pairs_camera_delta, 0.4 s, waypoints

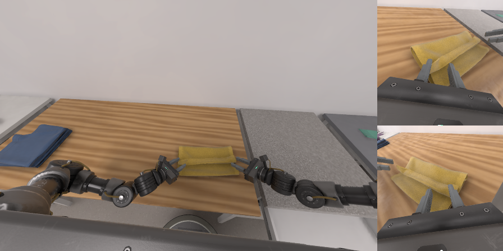R 253 194 669, -62 -18 76, 72 -51 46, 39. L -43 198 664, 61 -17 77, 72 52 -46, 39. Base. Head 5 48. Camera 829, 0 -67 -74

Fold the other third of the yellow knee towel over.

R: position x=-5 y=-19 z=+3 rotation rx=-7.4 ry=+8.4 rz=+0.5 grip=+8 | L: position x=+5 y=-22 z=-2 rotation rx=-8.0 ry=-6.6 rz=+4.8 grip=+8 | base forward=+0 left=+0 turn_left=+0.0 | head pan=+0.1 tilt=+0.0
